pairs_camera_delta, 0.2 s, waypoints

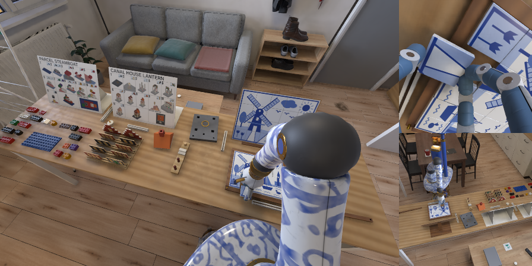R 221 243 748, 0 59 81, 25 -78 57, 33, tips 0 -58 148, 7 4 146, -6 4 146. Base. Head 45 54. Camera 789, 0 -59 -81

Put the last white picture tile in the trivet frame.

position x=+2 y=-3 z=+5 rotation rx=-1.0 ry=+4.0 rz=-3.0 grip=-15 thumb thumb_x=+0 thumb_y=+4 thumb_z=+1 index index_x=-4 index_y=-3 index_z=-2 middle middle_x=+4 middle_y=-3 middle_z=-2 | base forward=+0 left=+0 turn_left=+0.0
